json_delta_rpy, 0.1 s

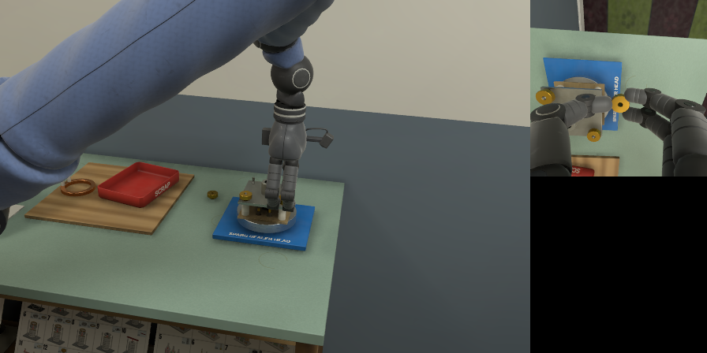R 333 -730 109, 0 0 -100, -93 36 0, 14, tips 0 -20 158, 15 17 160, -15 17 160. Base. Camera -599 -509 620, 89 -17 -43, -17 -98 4

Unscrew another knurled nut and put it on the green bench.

{"arm": {"position": {"x": -21.9, "y": 4.0, "z": -14.5}, "rotation": {"roll": 0.0, "pitch": 0.2, "yaw": 2.6}, "grip": 0.00}}
